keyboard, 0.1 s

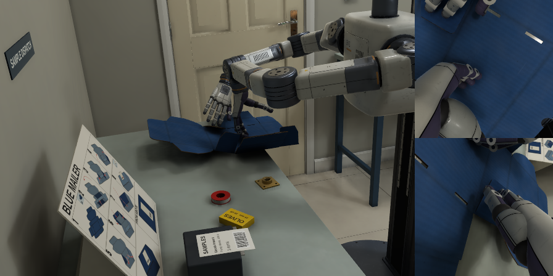R -24 613 1644, -48 88 5, -7 2 -100, 29, tips 55 104 74, 27 143 97, 6 153 101, -18 145 97, -40 122 85. L 129 582 1484, 70 71 -13, 69 -71 -13, 96, tips 15 17 120, 21 -111 121, 4 -111 123, -13 -112 118, -28 -109 99. Base. Camera 1440, -3 39 92, 100 9 0

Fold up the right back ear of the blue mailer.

R> d3 r3 w15 k5 q3 l4
